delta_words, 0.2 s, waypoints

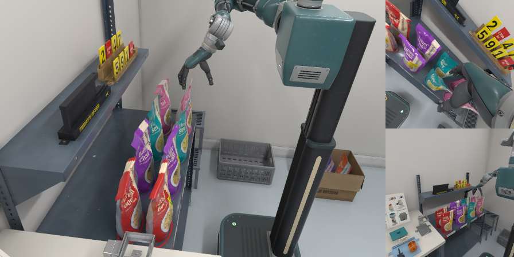R 44 493 1062, 16 99 0, -98 16 -6, 90, tips 15 -6 124, 21 99 126, 4 99 125, -13 100 121, -28 99 105. Base. Camera 850, 3 55 84, 100 -5 0

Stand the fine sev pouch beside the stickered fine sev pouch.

R right 7 up 2 near 1 tipright 1 close 1t500500500m500500500r500500500l500501500
